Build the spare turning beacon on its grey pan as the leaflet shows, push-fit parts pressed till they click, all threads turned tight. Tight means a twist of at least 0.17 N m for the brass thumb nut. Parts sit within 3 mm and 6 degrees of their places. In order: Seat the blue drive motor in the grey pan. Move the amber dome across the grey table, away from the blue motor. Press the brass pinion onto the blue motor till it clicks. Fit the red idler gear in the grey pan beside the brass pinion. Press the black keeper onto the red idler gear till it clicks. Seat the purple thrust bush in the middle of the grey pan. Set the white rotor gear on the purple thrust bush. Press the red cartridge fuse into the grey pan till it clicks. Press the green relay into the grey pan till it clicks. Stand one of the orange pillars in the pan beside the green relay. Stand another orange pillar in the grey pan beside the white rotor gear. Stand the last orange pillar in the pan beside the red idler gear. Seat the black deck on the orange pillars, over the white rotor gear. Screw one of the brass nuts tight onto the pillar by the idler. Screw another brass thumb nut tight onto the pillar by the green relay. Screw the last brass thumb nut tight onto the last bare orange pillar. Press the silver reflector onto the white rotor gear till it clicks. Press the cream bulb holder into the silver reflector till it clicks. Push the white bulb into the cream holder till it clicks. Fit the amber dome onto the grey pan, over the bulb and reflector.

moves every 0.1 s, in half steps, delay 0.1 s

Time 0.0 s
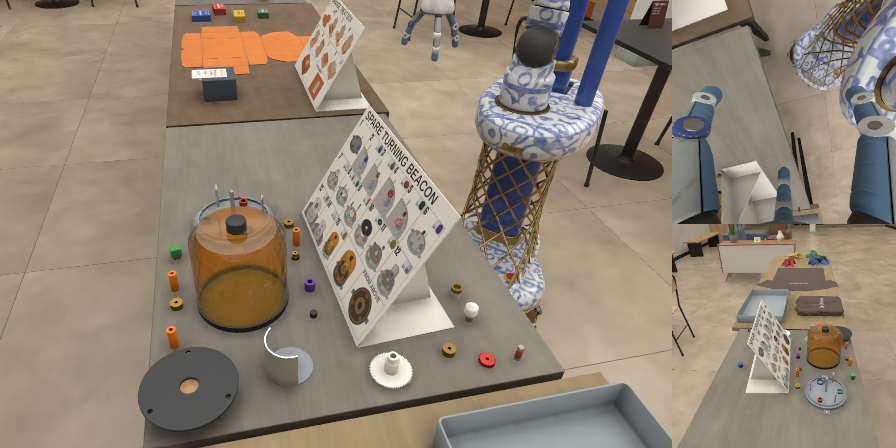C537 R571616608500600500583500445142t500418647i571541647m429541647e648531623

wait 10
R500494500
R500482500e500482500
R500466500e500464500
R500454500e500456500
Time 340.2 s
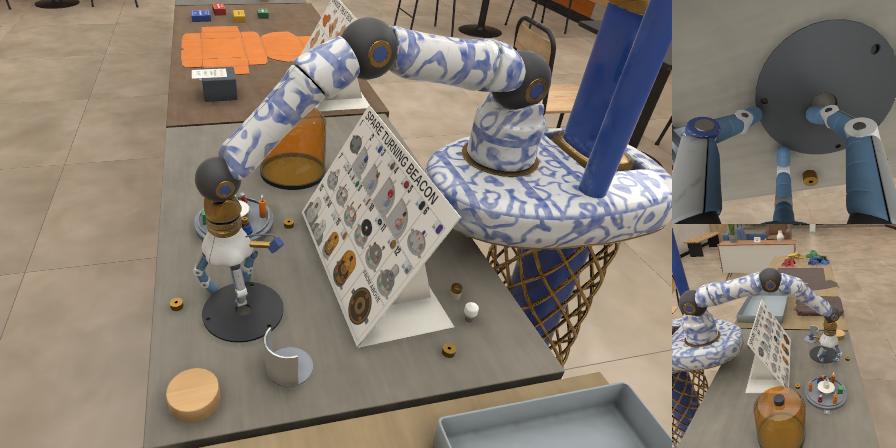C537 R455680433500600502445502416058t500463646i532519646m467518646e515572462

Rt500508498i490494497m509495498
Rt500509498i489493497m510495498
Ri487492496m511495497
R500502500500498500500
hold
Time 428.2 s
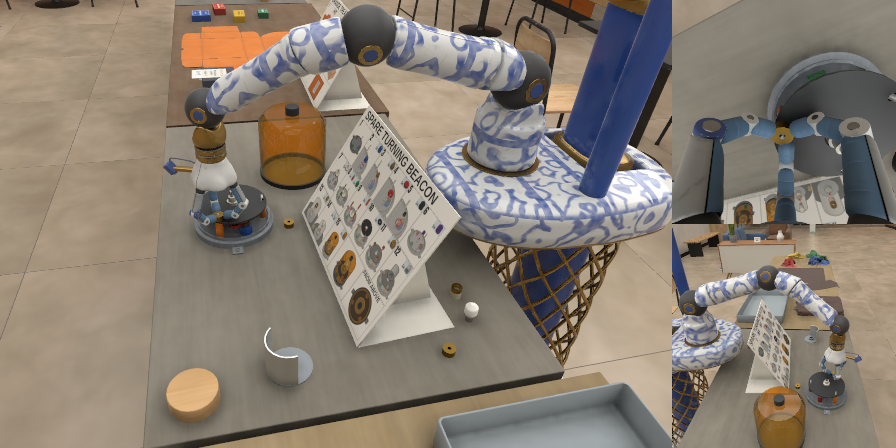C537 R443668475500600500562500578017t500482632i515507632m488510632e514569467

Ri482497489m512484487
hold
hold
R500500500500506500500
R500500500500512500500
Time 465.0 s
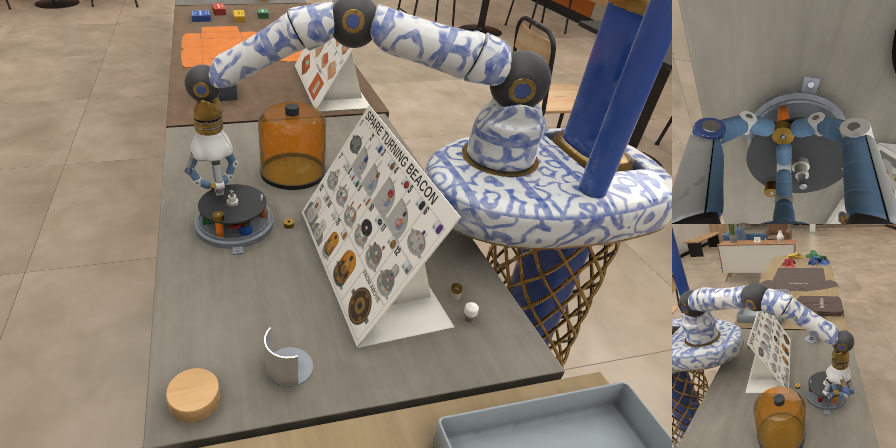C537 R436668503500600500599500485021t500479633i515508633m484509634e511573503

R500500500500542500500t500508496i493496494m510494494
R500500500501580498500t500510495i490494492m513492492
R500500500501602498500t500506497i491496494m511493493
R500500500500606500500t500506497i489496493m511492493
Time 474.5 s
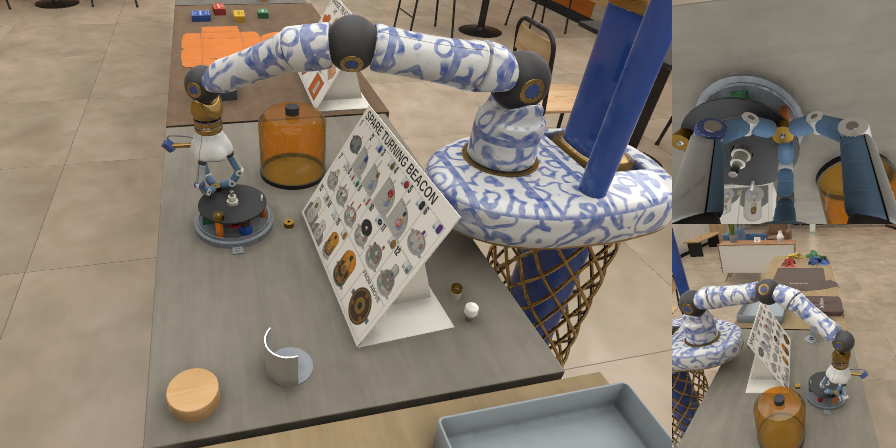C537 R436668503500600500540499592017t500482632i515506632m487510632e510577481

R499498502500514500500
R499498502500514500500i480498486m512486488
R499500502500512500500
R501500503500512500500
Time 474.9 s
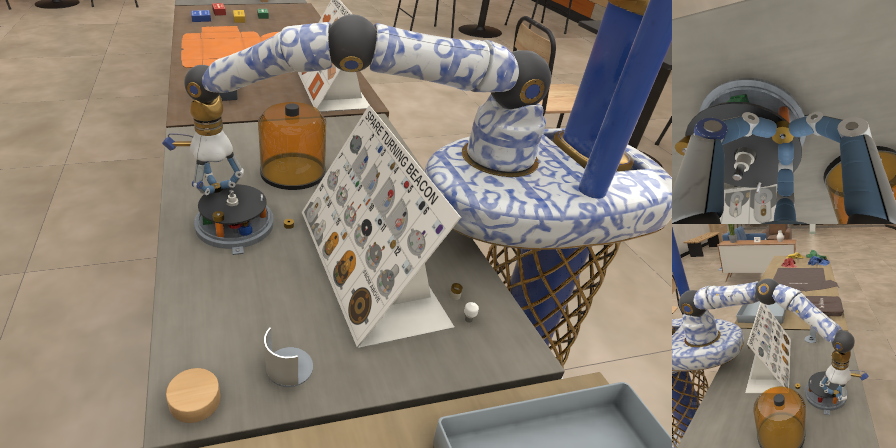C537 R436668503500600500548500588017t500482632i515507632m487510632e510577481

R501498503500512500500
R501498503500514500500i480498487m512485488
R499500502500514500500
R500500500500494500500
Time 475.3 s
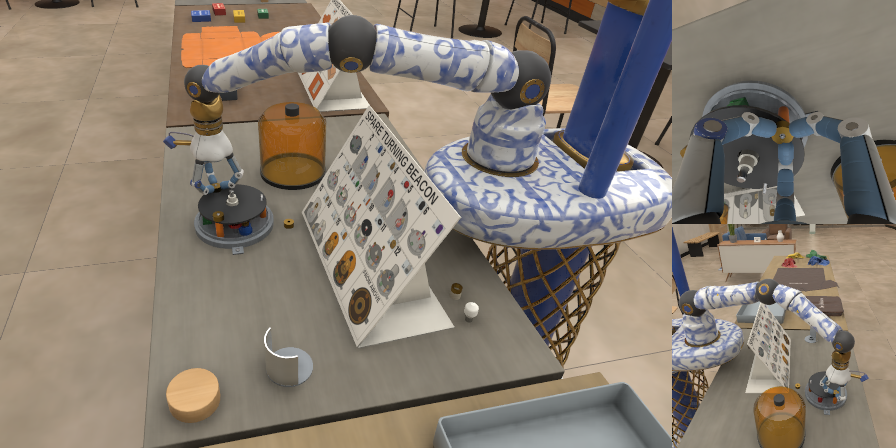C537 R436668503500600500556500583017t500482632i514507632m487510632e509577481

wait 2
Ri483495488
hold
R502500501500504500500
R502500501500510500500
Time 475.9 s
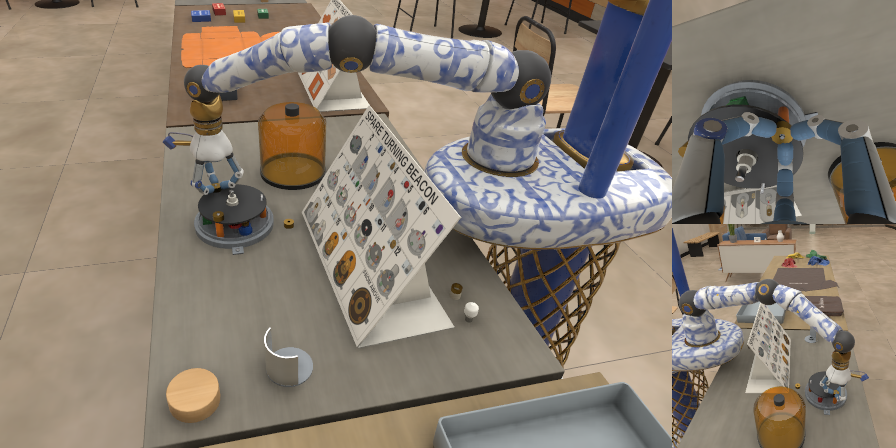C537 R436668503500600500552500585017t500482632i512510632m486510632e509577481

R502500501500514500500
R500500500500516500500
R500500500500514500500i483495489m512484488
hold
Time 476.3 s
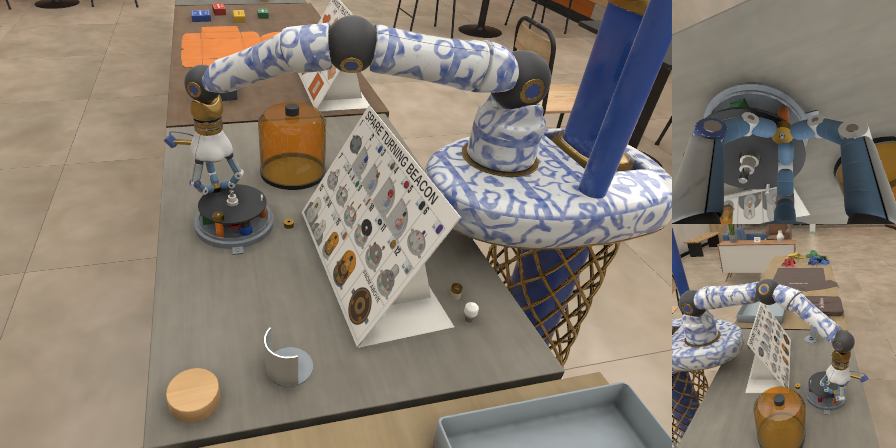C537 R436668503500600500559500581017t500482632i513509632m487510632e509577481

hold
Rt500510493i488496492m511490491
Rt500504498i495499498m503495498
Rt500499500i501500500m499500500
R500500500500500500500t500498500i501501500
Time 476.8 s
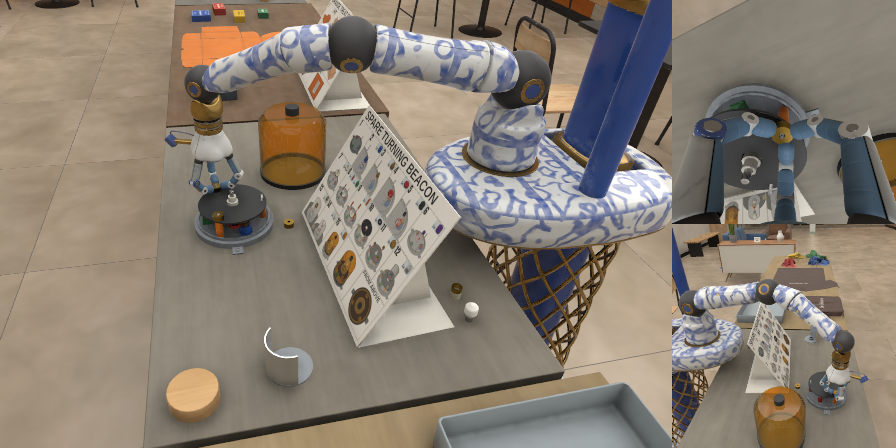C537 R436668503500600500561500579017t500482633i513509632m487510632e509577481

Rt500498500i502501500m498501500
R500498500t500498500i502501500m498501500
R500492500t500495500i506503500m494503500
R500486500500502500500i506503500m494502500
R500476500t500498500i505502500m495501500
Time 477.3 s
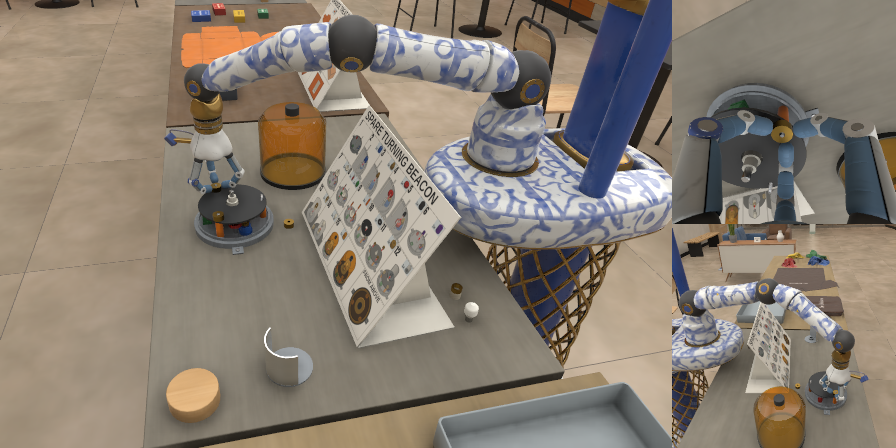C537 R436667503500600500561500579028t500477633i517511632m483513633e510577481

R500468500m497499500
R500470500i501500500m499499500
R500480500
R500490500
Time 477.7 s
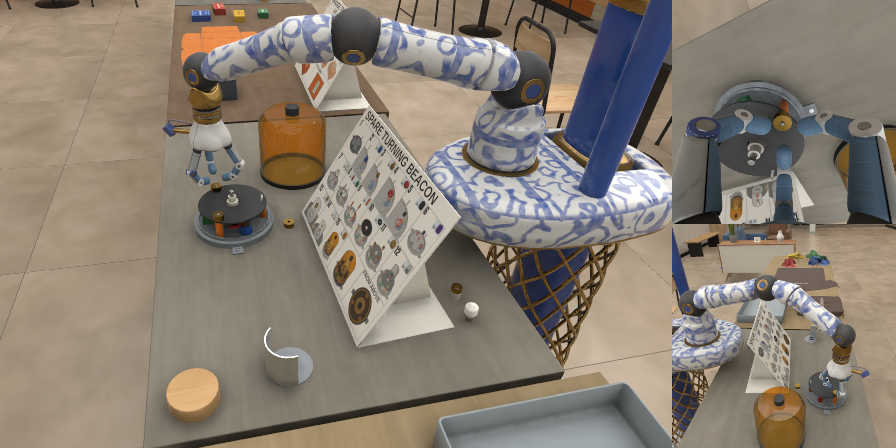C537 R436661503500600500562500578032t500476633i521513632m479512633e510573480

hold
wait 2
Rt500498502i502501502m498501502
Rt500486510i513507510m487507510
Rt500470515i531517516m469517516
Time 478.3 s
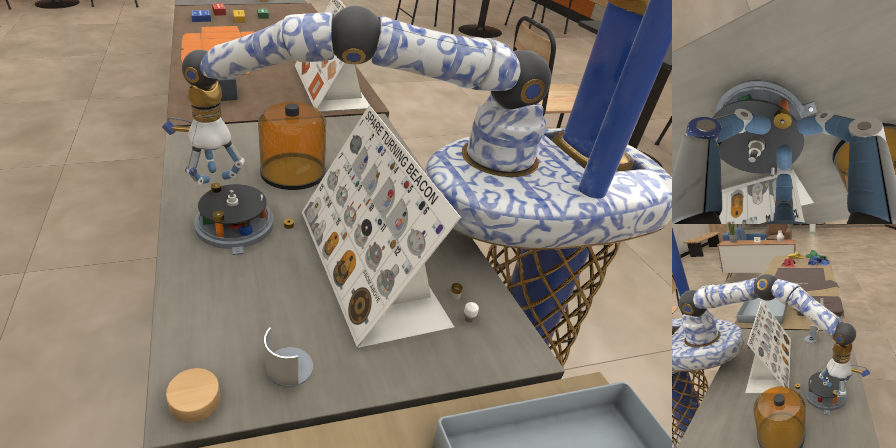C537 R436660503500600500562500578035t500474634i522513634m478513634e511573480

Rt500452511i541523512m460523512
Rt500461504i536520503m465520503
Rt500474498i522512498m478513498
hold
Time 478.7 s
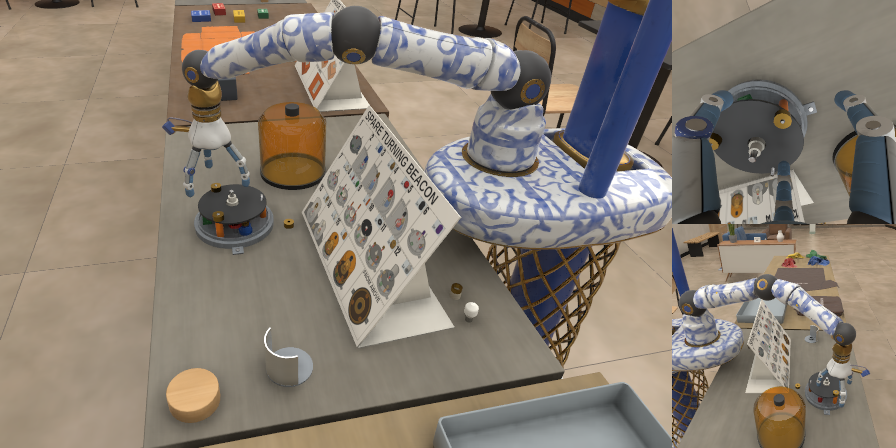C537 R436660503500600500562500578134t500425648i565537648m435537648e511573480

Ri503502499
hold
R504500500t500510500i495498500m505497500
R511498498500502500500t500513500i490495500m510494500
R519498494t500511500i490494500m509495500
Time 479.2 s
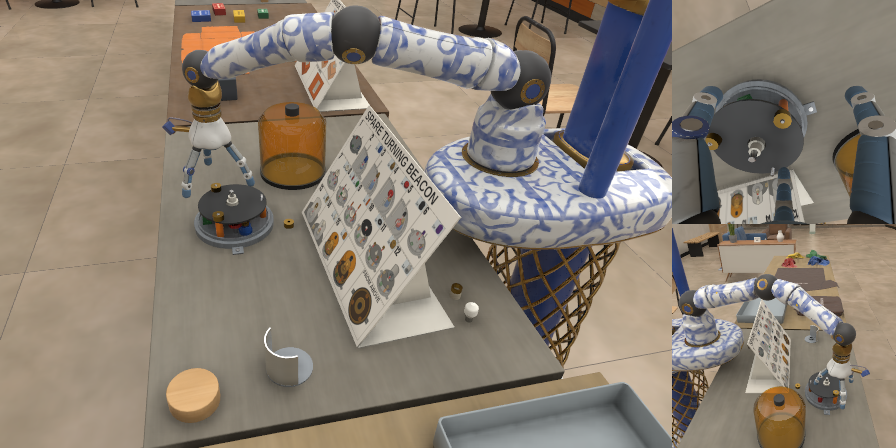C537 R437660503500600500562500578142t500421647i569540647m430540647e511572480

R524498492501502498500t500507499i491494499m508495499
R529498492501504498500t500505500i491494500m509495500
R531496490t500505500i490494500m509495500
R533496491500504500500t500505500i489494500m510495500
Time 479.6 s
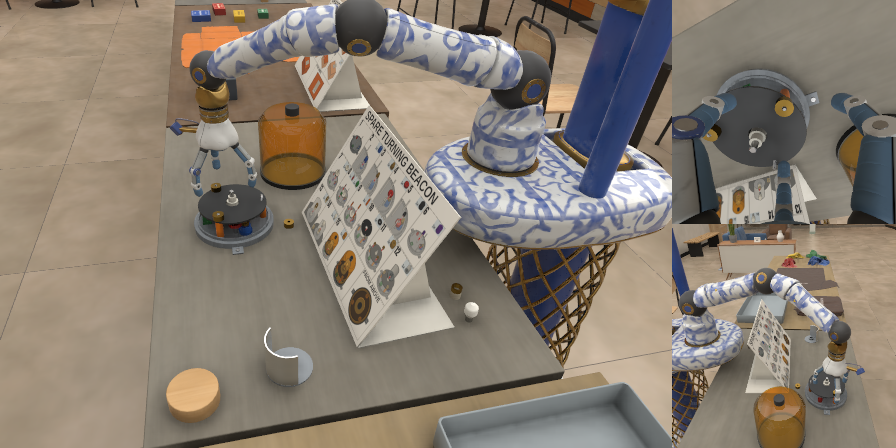C537 R442660501501600500564499577115t500434647i556532647m443533647e513567477

R533498491501504498500t500506500i490495500m509495500
R533498491501504498500t500507500i490494500m509495500
R531496490501504498500t500508500i490494500m510494500
R533496491501504498500t500508500i490494500m510494500
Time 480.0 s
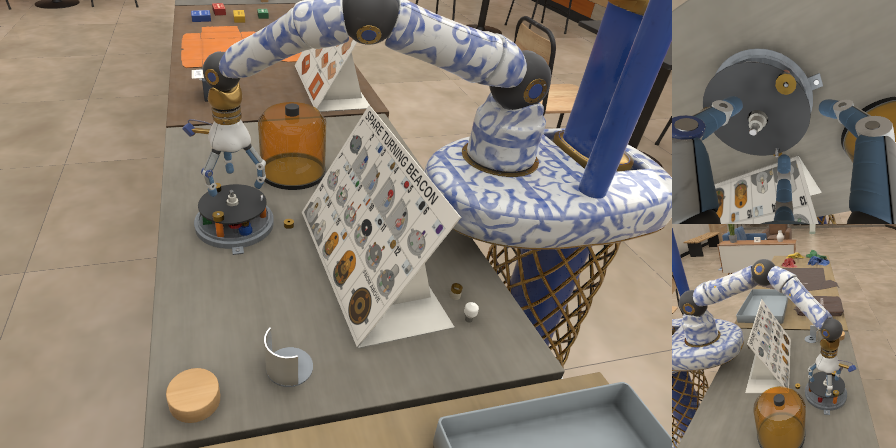C537 R450660499501600500566499575089t500443647i542524647m455526647e517559472

R531498490501504498500t500508500i489494500m510494500
R532498489499504497500t500508500i489494500m510494500
R534496489499504497500t500499500i489494500m511494500
R535498492501504498500i490494500m511493500
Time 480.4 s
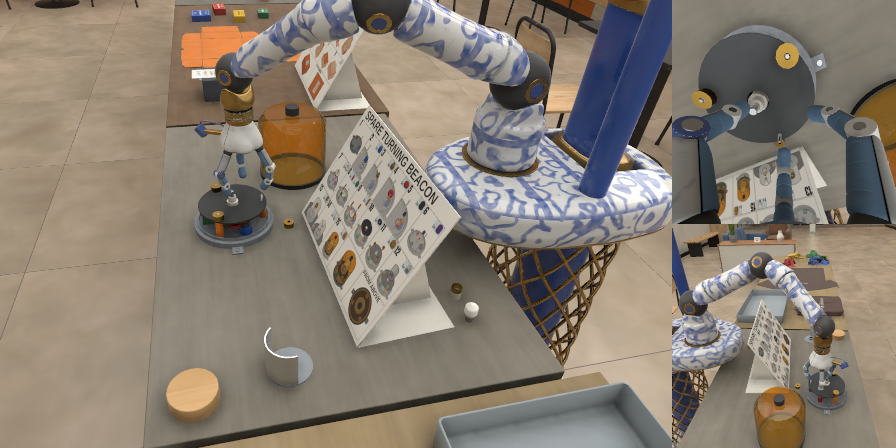C537 R455659497502600500568499573068t500449647i531518647m466520647e519556470

R533498493501504498500i495497500m507496500
R531498490501504498500t500499500i497498500m506497500
R531496490t500504499i496498498m504498498
R534496489501504498500t500512499i488493495m511493495
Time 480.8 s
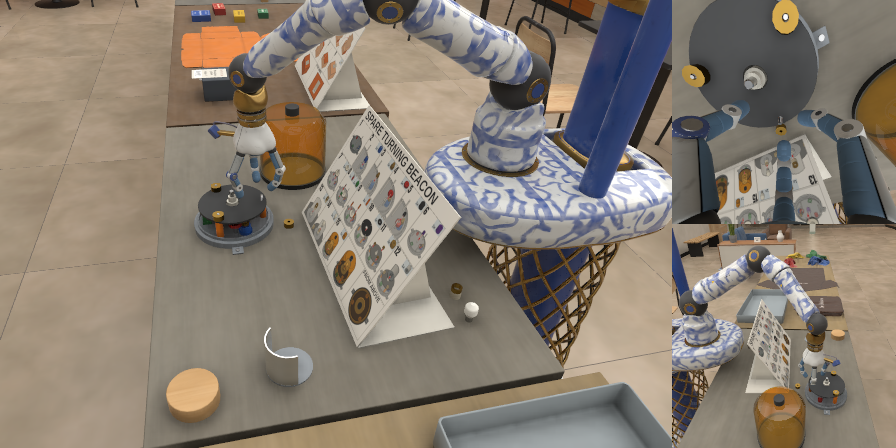C537 R463659495503600500570498571054t500448647i523513647m476514647e523551467

R534498489t500504500i499500500m501499500
R531498490501504498500t500506501i503502502
R531498490501504496500t500508500
R531502490t500512500
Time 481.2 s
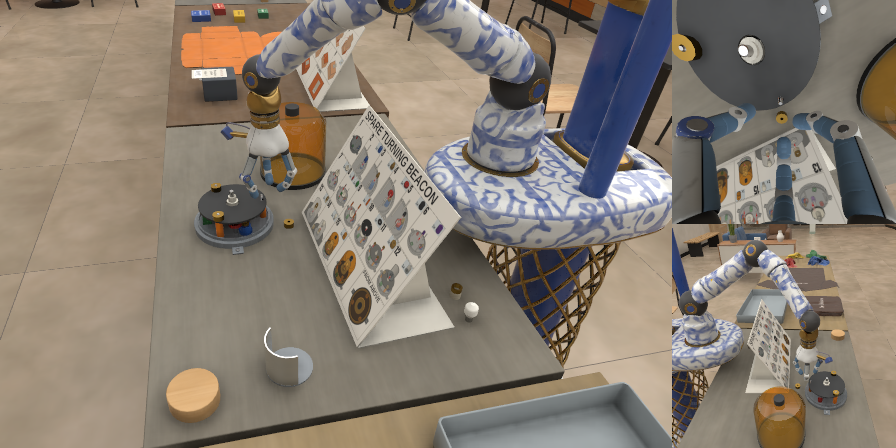C537 R470658493503600501572497569043t500456647i519511646m480511646e527547465

R531510492501504498500t500512500
R526518493t500512500
R519524494t500505498i492495496m509495496
R514530497500502500500t500501500i501500500m499500500
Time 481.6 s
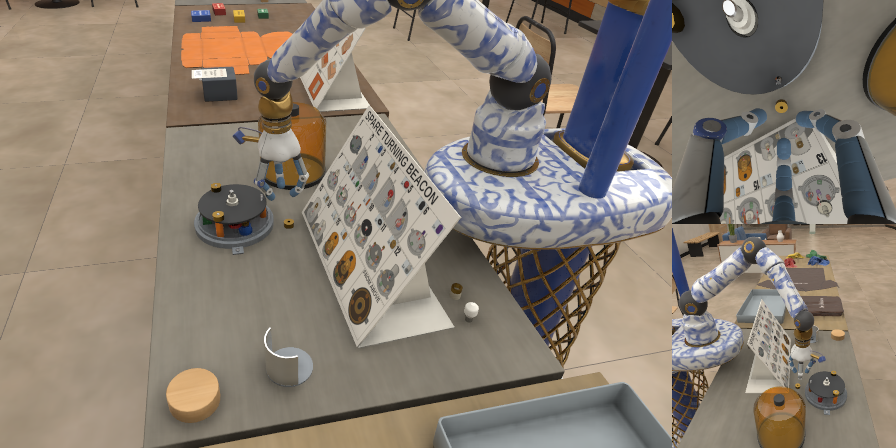C537 R476660491504600501574496567036t500471647i521512647m479512647e529545463

R510532497t500502501m498501501
R507532498
R504532500t500502500
R502528501
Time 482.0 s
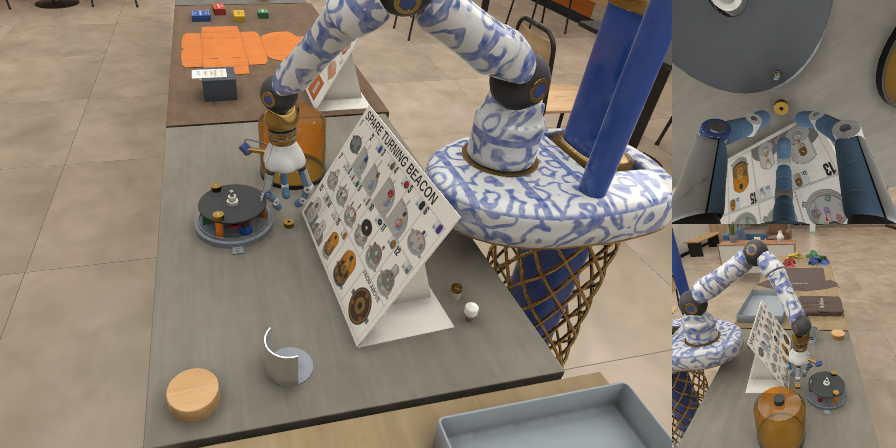C537 R478667490505600501574496567033t500474647i521512647m479512647e527547462

R500520500
R500510500
R500504500
hold
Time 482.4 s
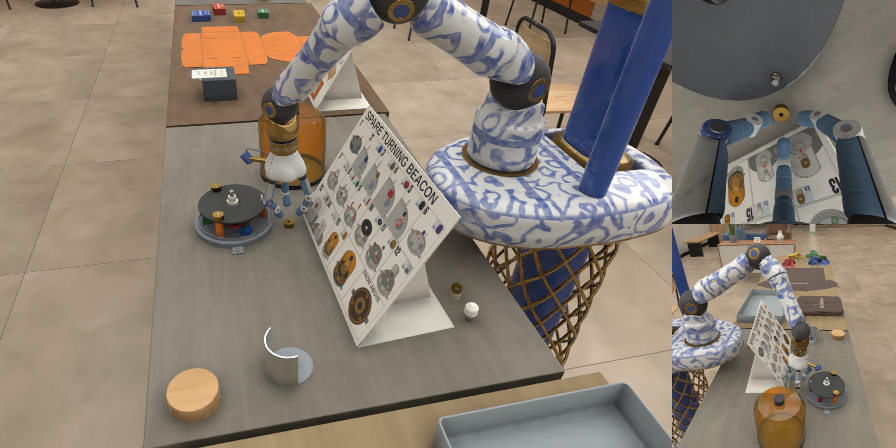C537 R479672490505600501574496567034t500475646i522512647m479512647e525550463

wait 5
R500502500
R498506499
R499508497
R501510498
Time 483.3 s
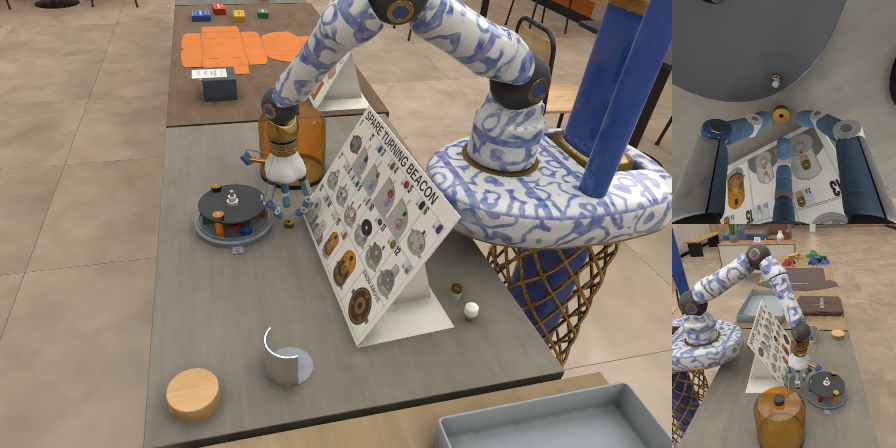C537 R478672490504600501574496567034t500475646i522512647m479512647e525551463

R501510498
R499510497
R498510499
R500510500
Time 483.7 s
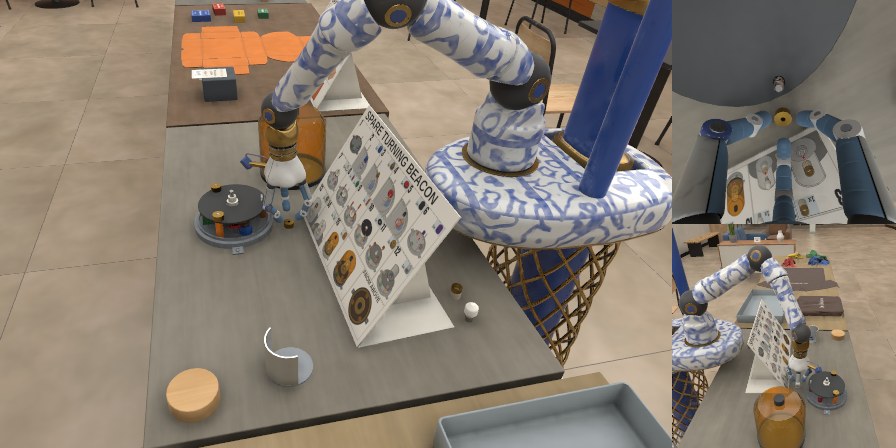C537 R478675489504600501574496567034t500475646i522512647m479512647e524552463

R500508500
R500508500
R500510500
R500510500
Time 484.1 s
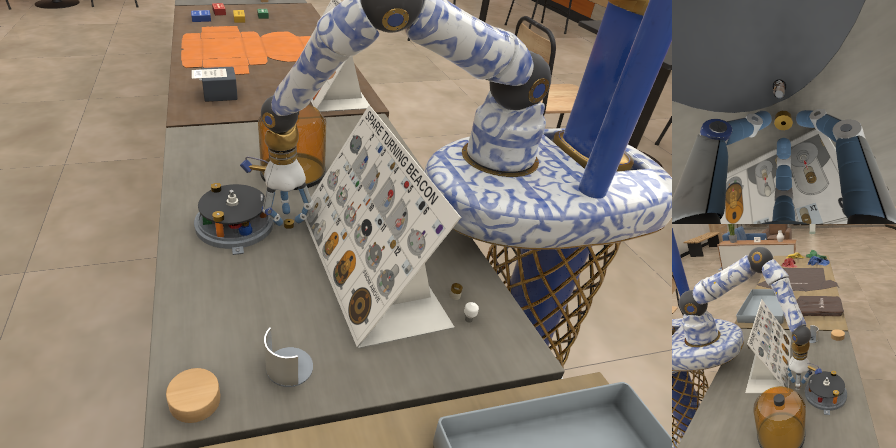C537 R478677489505600501574496567034t500475646i522512647m479512647e523554463

R500508500
R500506500
R500504500
hold
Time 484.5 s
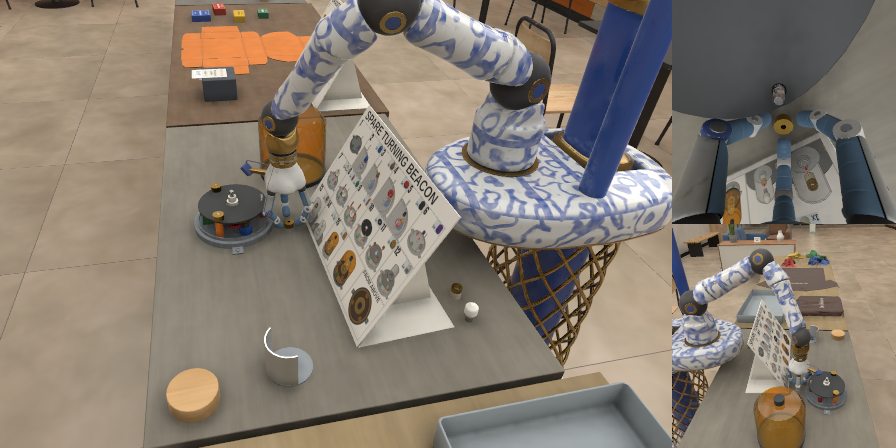C537 R478679489504600501574496567034t500475646i522512647m479512647e522555463

R500502500
R500504500
R500504500
R502502501
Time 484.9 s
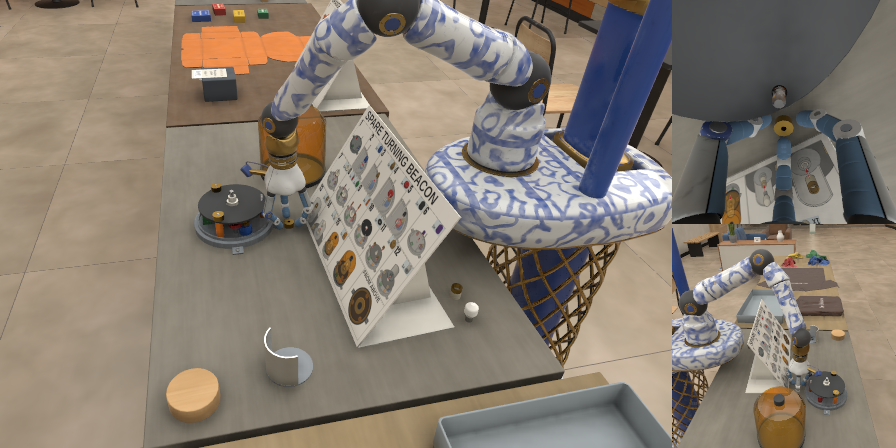C537 R478679489504600501574496567034t500475646i522512647m479512647e522555463

R502502501
R500504500
hold
R500500500
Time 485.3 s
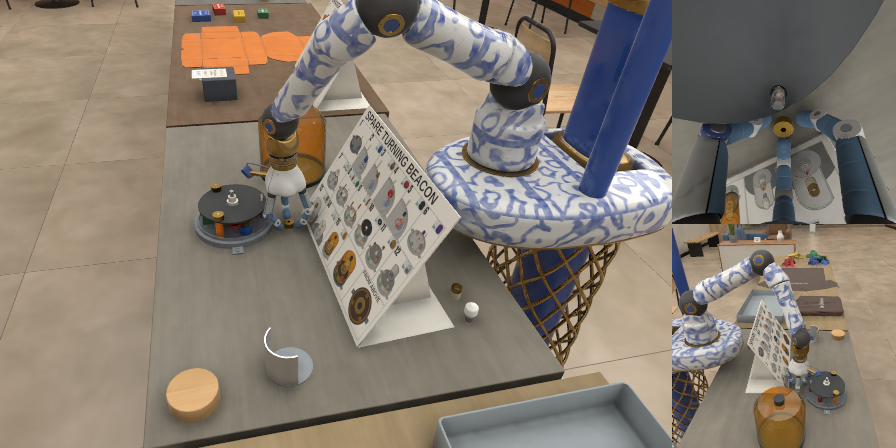C537 R478680489504600501574496567033t500475646i522512647m479512647e521556463

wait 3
Rt500500501
hold
Ri499500500m502499500
R500500500501500498500t500505500i495498500m505497500
Rt500506500
Rt500506500i495497500m505497500
R502500501500498500500t500506500i495497500m505497500
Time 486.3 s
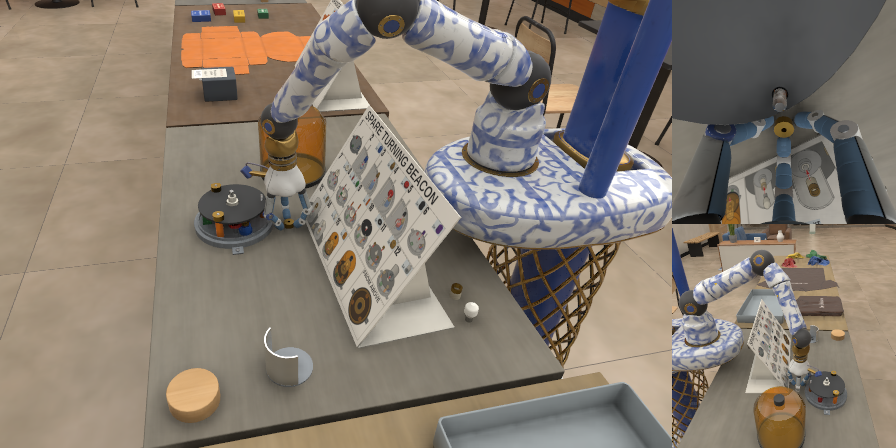C537 R478680489505600501574496567026t500479647i519511647m482510647e521556463

Rt500506500i495497500m505497500
R500502500500498500500t500502499i499499499m502499499
R500502500t500504497i495497497m506496496
Rt500507496i491494495m510494494
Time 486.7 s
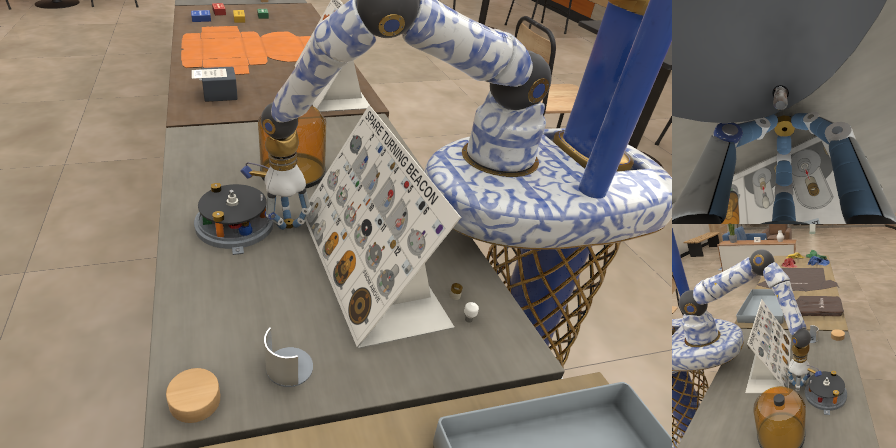C537 R478680489505600501573496568019t500483648i516510648m484509648e521555463

R500500500500498500500
Ri491495496
R500492500500502500500i491496496
R500478500
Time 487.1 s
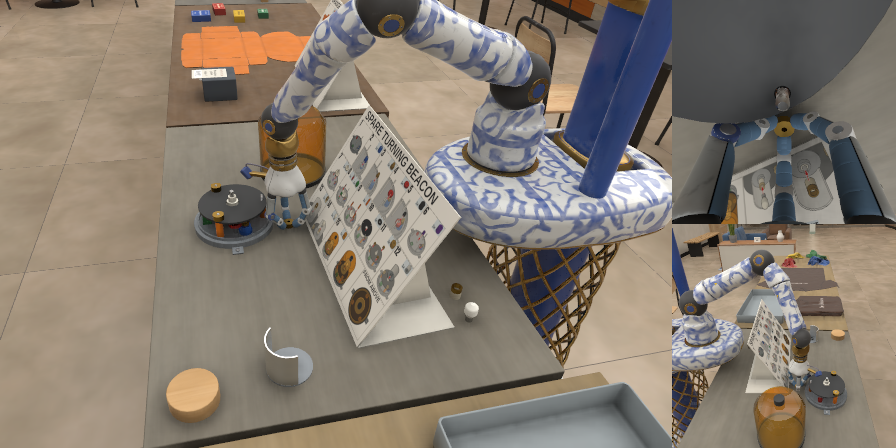C537 R478680489505600501573496569018t500483646i515508646m485509647e521556463

R499456502498494499500
R497436501498478499500
R496436500498458499500
R496450500498440499500
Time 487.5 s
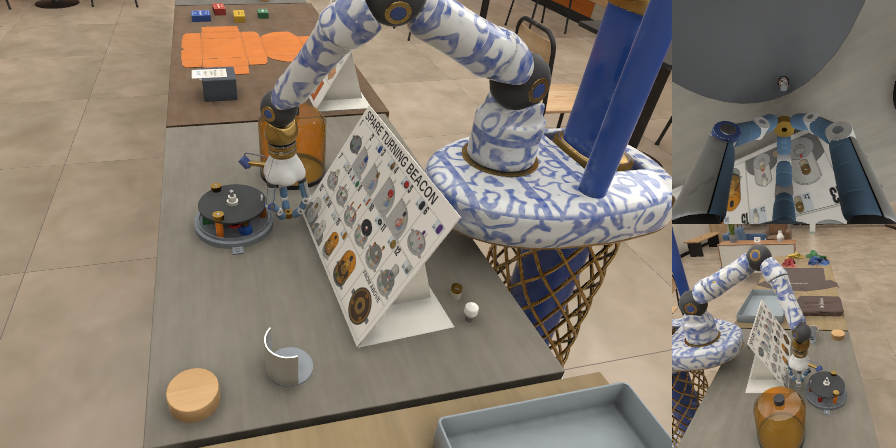C537 R478671489505600501568496573018t500483646i515509646m485509647e525550463

R493470502496430499500
R493484502496428499500
R492490504497430501500
R493492502497430501500
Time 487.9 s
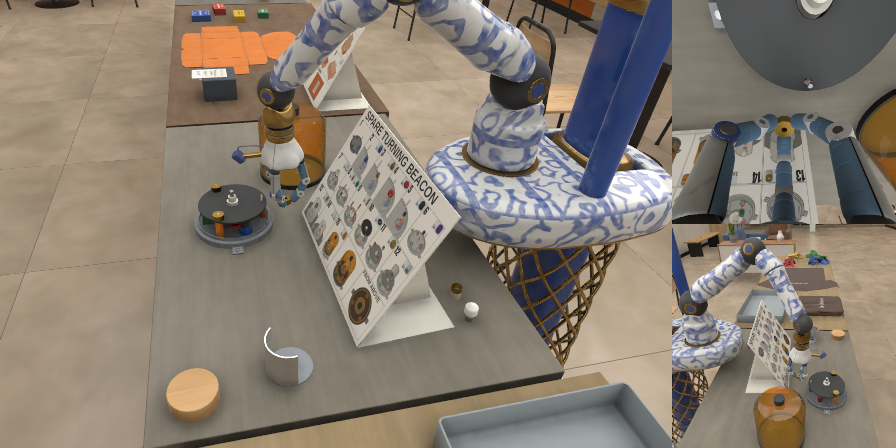C537 R477664490505600501526498597018t500483646i515509646m485509647e527544468

R495494502496430499500
R493494502496430499500
R493494502496428500500i491497496m508494496
R495494502497428501500
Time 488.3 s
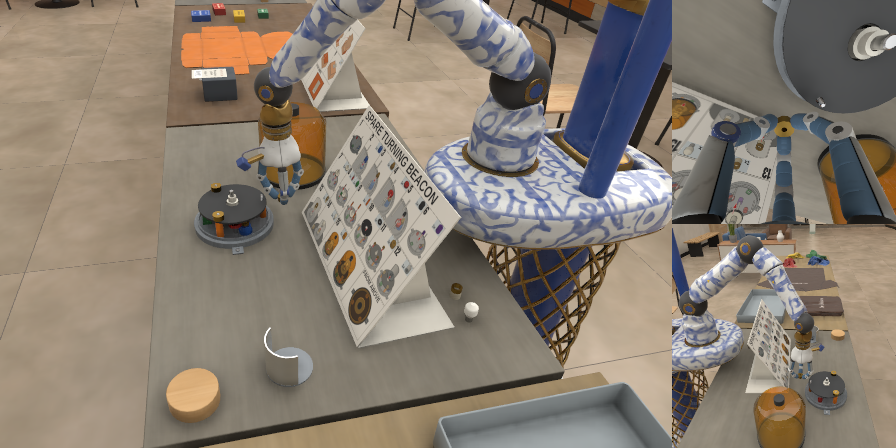C537 R475663490504600501473500596018t500483646i515509646m485509647e527542473

R495494502497430501500
R495494502496430499500
R493494502496430499500
R493494502497428501500
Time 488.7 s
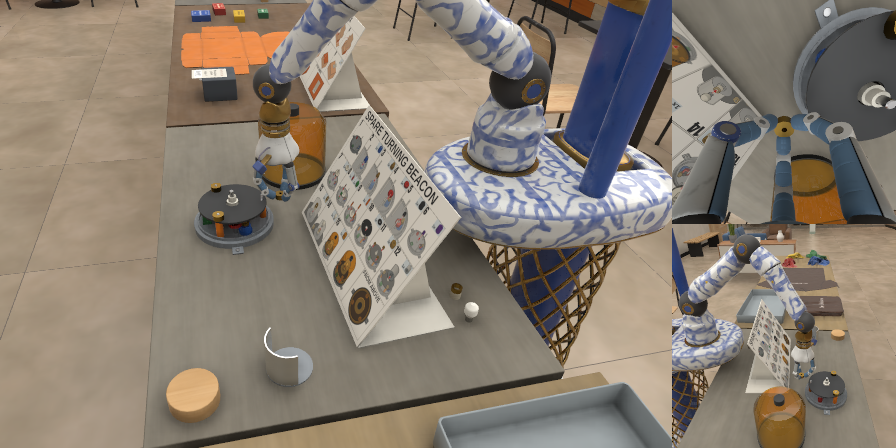C537 R474661491503600501428501569018t500483646i515509646m485508647e527540479

R494494500497428501500
R495494502498430499500
R495494502498430499500
R495494502496428500500
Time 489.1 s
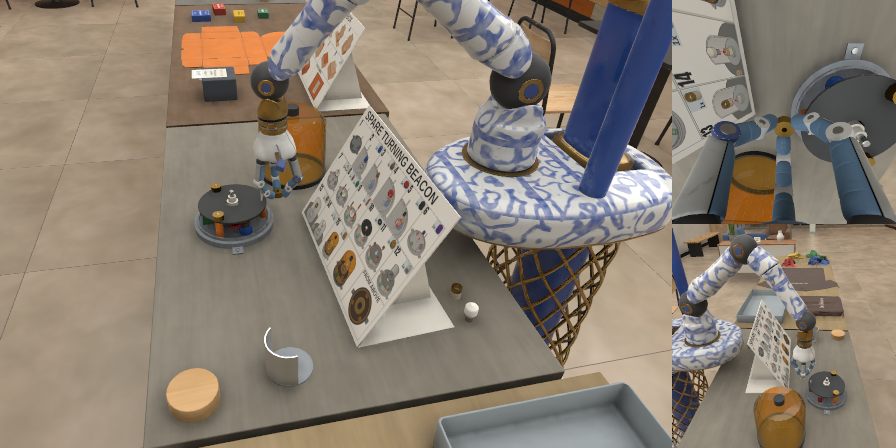C537 R473660491503600502403502523018t500483646i515509646m485508647e527540484

R495494502496428500500
R493494502497430501500
R493492502497430501500
R493492502498428499500
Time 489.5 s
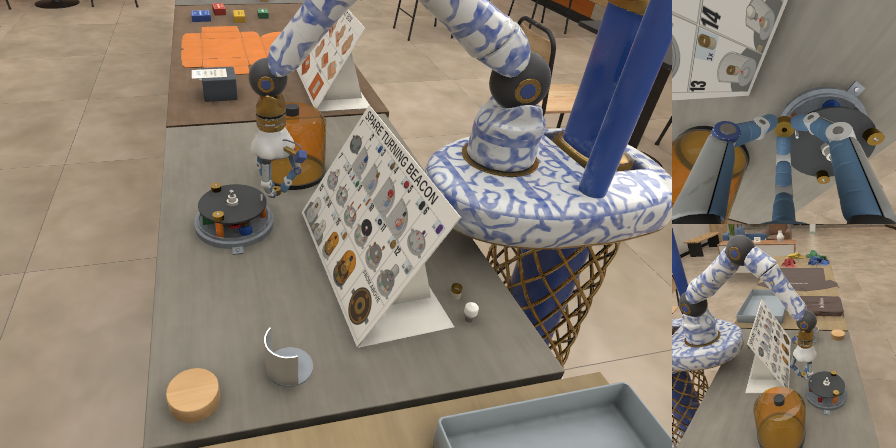C537 R471659492502600501405502470018t500483646i515509646m485508647e528539490

R495494502498428499500
R495494502497430501500
R495494502497430501500
R493494502497428501500i492495496m510495495
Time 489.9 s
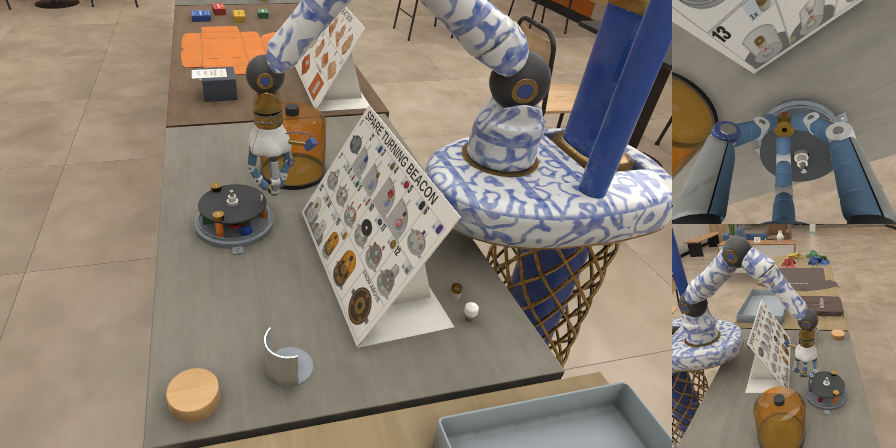C537 R470658492501600500434501425018t500483646i515509646m485508647e528539496

R493494502499428502500
R493494502499430502500
R495494502497430501500
R495494502498430499500
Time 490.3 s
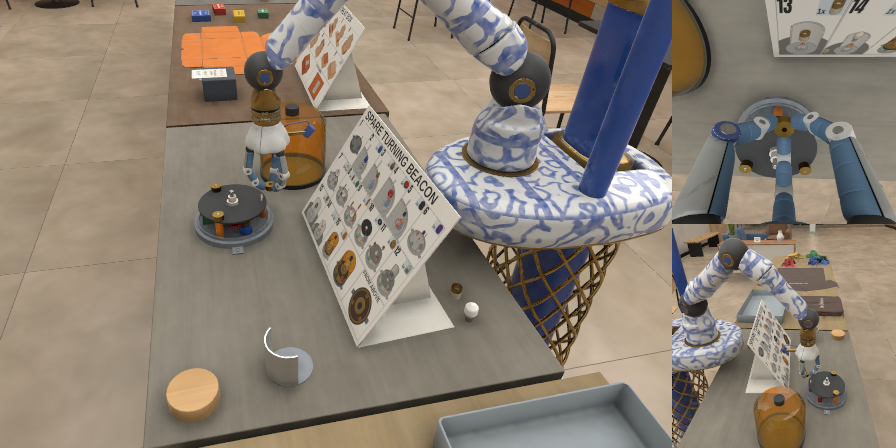C537 R468656493501600500481500402018t500483646i515509646m485508647e528540501

R495494502500428500500
R493494502499428502500
R493494502497428501500
R495494502497430501500
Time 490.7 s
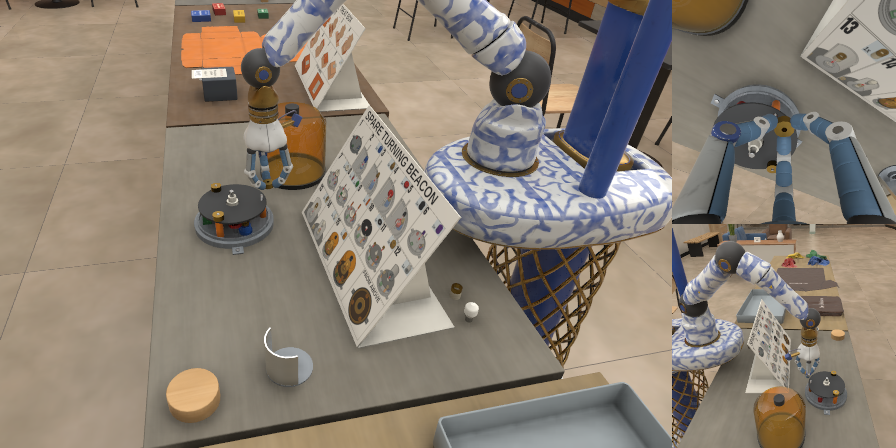C537 R467655493501600500534500406018t500483646i515509646m485509647e528541506

R495494502497428501500
R495492502499428502500
R493494502499430502500
R493494502500430500500
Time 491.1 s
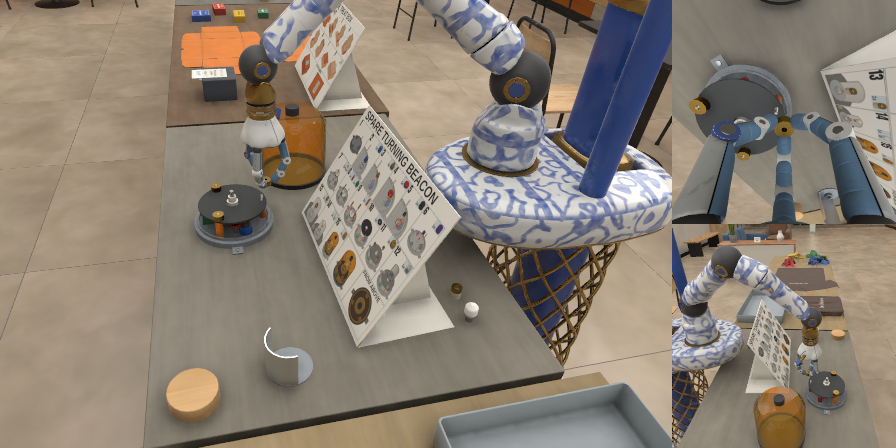C537 R466654494500600499578499437018t500483646i515509646m485509647e528543512

R493494502500428500500
R495494502499428502500
R495496502497430501500
R495496502497434501500
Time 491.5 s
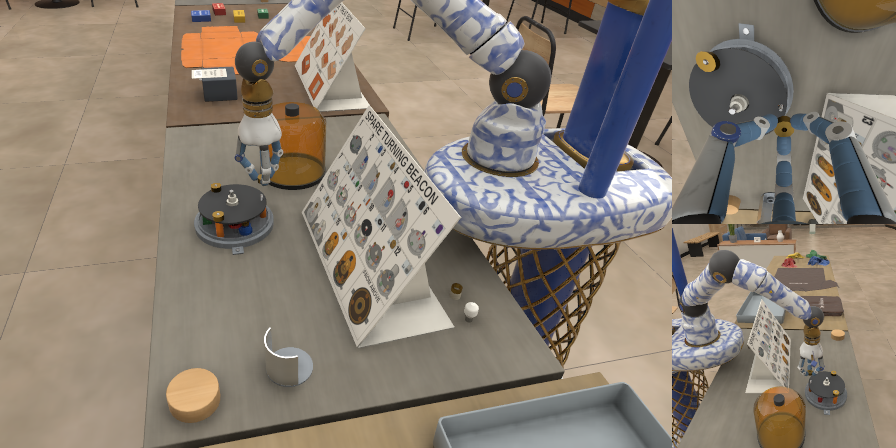C537 R464653494500600500599500486018t500483646i515509646m485509647e528546516

R495506502499446502500i491497496m509494495
R497518501500460500500
R498522499500476500500e492522514
R500516500e494520515
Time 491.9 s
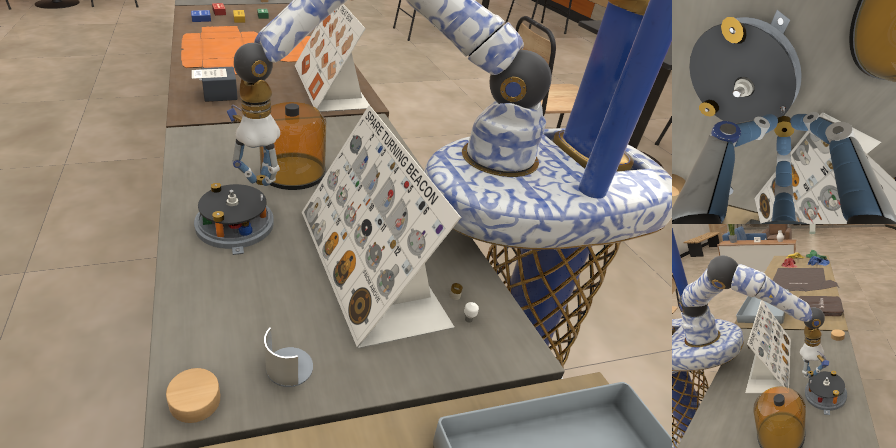C537 R463654494501600499596499526018t500483646i515509646m485508647e527549520

R499508502e498510510
R500502500
hold
hold
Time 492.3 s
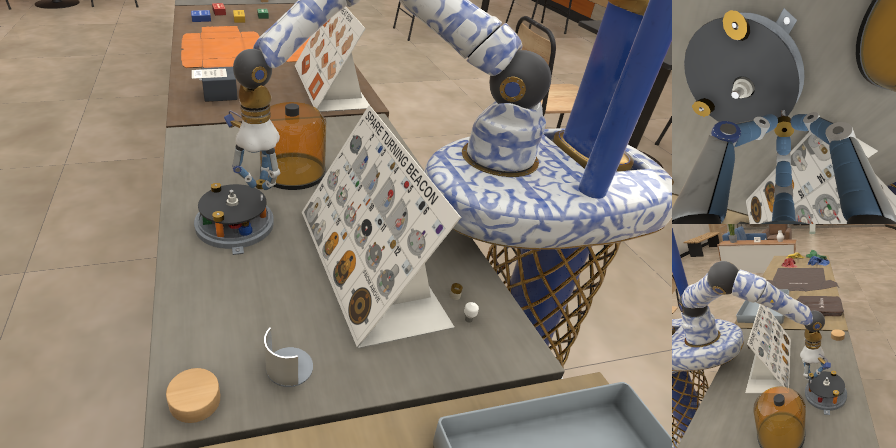C537 R463657494501600499595500530018t500483646i515509646m485508647e526552522

hold
R500500500
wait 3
R500500500
R500504500
R501508498i492495496
R501510498
